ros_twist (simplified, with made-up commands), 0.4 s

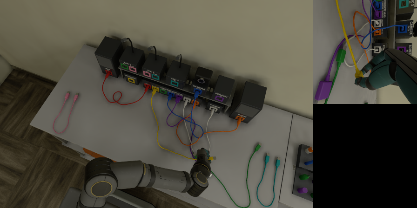R 488 -314 56, 27 -50 -82, 88 47 0, 3, tips 12 28 105, 13 49 106, 6 38 53. Base. Camera 236 -194 1000, 39 17 -91, 37 -93 -1

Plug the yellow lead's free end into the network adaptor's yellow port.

twist: {linear: {x: -0.097, y: 0.156, z: 0.032}, angular: {x: 0.01, y: -0.02, z: 0.09}}
gripper: {position: 0.000}
thumb: {thumb_x: 0.004, thumb_y: 0.023, thumb_z: -0.013}
index: {index_x: 0.005, index_y: -0.023, index_z: -0.015}
middle: {middle_x: 0.000, middle_y: 0.000, middle_z: 0.000}
cmd_vel: {linear: {x: 0.000, y: 0.000}, angular: {z: 0.000}}
